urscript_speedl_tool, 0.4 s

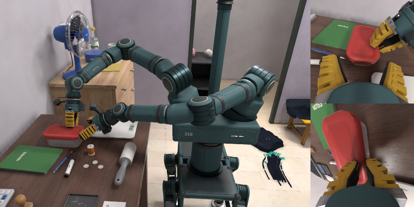R -386 622 967, -4 88 -48, 6 48 87, 9. L -308 608 913, -88 47 6, 6 0 100, 80. Camera 691, 0 46 89, 100 -1 0

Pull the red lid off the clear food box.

speedl(in_tool([0.000, 0.000, 0.000, 0.00, 0.00, 0.00]), a=5) # right
rq_move(245) # right
speedl(in_tool([-0.054, 0.005, 0.060, 0.00, 0.01, 0.00]), a=5) # left
rq_move(21) # left
